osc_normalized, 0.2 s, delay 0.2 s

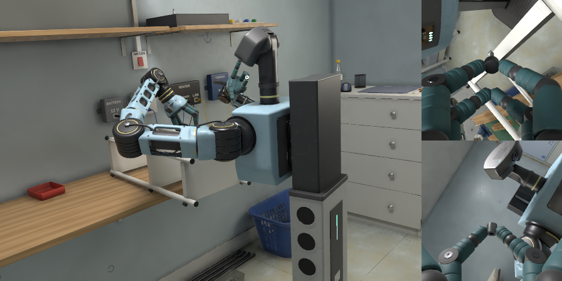R 310 -241 1212, -75 54 38, -5 54 -84, 112, tips 18 -92 115, 19 92 115, -19 12 132, -19 -12 132. L 337 54 1065, -46 -34 -82, 74 37 -57, 12, tips 19 14 130, 19 -14 130, -19 -6 127, -19 5 127. Base. Camera -572 1117 1346, 60 -76 -23, -79 -60 -8

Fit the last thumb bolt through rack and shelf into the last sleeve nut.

[0.002, 0.006, 0.001, 0.000, 0.000, 0.000, -1.00, 0.000, 0.000, 0.000, 0.000, 0.000, 0.000, 0.000, 0.000, 0.000, 0.000, 0.000, 0.000, 0.000, 0.004, 0.000, 0.000, 0.000, 0.000, 0.99, 0.000, 0.000, 0.000, 0.000, 0.000, 0.000, 0.000, 0.000, 0.000, 0.000, 0.000, 0.000, 0.053, 0.286, 0.032]
